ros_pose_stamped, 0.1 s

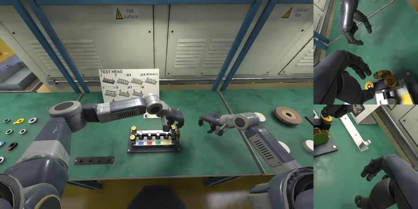R 446 -291 113, 0 0 -100, 86 50 0, 40, tips 15 20 124, 24 74 126, 6 74 126, -10 40 66, -21 39 60. L 433 -105 154, 0 1 -100, -24 97 1, 25, tips 15 -27 124, 23 -66 125, 6 -67 125, -10 -40 65, -21 -39 60. Base. Camera 111 -3 711, 66 -1 -75, -2 -100 0
right_pose: {position: {x: 0.4460, y: -0.2908, z: 0.1129}, orientation: {x: -0.498, y: -0.867, z: 0.000, w: 0.002}}
right_gripper: {position: 0.0397}
right_thumb: {thumb_x: 0.0149, thumb_y: 0.0197, thumb_z: 0.1242}
right_index: {index_x: 0.0239, index_y: 0.0743, index_z: 0.1255}
right_middle: {middle_x: 0.0060, middle_y: 0.0743, middle_z: 0.1256}
right_ring: {ring_x: -0.0098, ring_y: 0.0400, ring_z: 0.0661}
right_little: {little_x: -0.0210, little_y: 0.0394, little_z: 0.0598}
left_pose: {position: {x: 0.4326, y: -0.1049, z: 0.1540}, orientation: {x: -0.120, y: 0.993, z: 0.003, w: 0.002}}
left_gripper: {position: 0.0247}
left_thumb: {thumb_x: 0.0149, thumb_y: -0.0269, thumb_z: 0.1243}
left_index: {index_x: 0.0235, index_y: -0.0664, index_z: 0.1253}
left_middle: {middle_x: 0.0060, middle_y: -0.0669, middle_z: 0.1253}
left_ring: {ring_x: -0.0095, ring_y: -0.0405, ring_z: 0.0648}
left_little: {little_x: -0.0214, little_y: -0.0390, little_z: 0.0596}
base: {forward: 0.0000, left: 0.0000, turn_left: 0.000}

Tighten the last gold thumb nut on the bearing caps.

right_pose: {position: {x: 0.4465, y: -0.2910, z: 0.1123}, orientation: {x: -0.498, y: -0.867, z: 0.001, w: 0.002}}
right_thumb: {thumb_x: 0.0152, thumb_y: 0.0198, thumb_z: 0.1249}
right_index: {index_x: 0.0232, index_y: 0.0737, index_z: 0.1255}
right_middle: {middle_x: 0.0059, middle_y: 0.0740, middle_z: 0.1255}
right_little: {little_x: -0.0216, little_y: 0.0394, little_z: 0.0593}
left_pose: {position: {x: 0.4167, y: -0.1055, z: 0.1514}, orientation: {x: -0.253, y: 0.968, z: 0.004, w: 0.001}}
left_gripper: {position: 0.0251}
left_thumb: {thumb_x: 0.0149, thumb_y: -0.0271, thumb_z: 0.1243}
left_index: {index_x: 0.0236, index_y: -0.0673, index_z: 0.1258}
left_middle: {middle_x: 0.0068, middle_y: -0.0674, middle_z: 0.1256}
left_ring: {ring_x: -0.0095, ring_y: -0.0405, ring_z: 0.0664}
left_little: {little_x: -0.0213, little_y: -0.0391, little_z: 0.0592}
base: {forward: -0.0001, left: 0.0002, turn_left: 0.000}
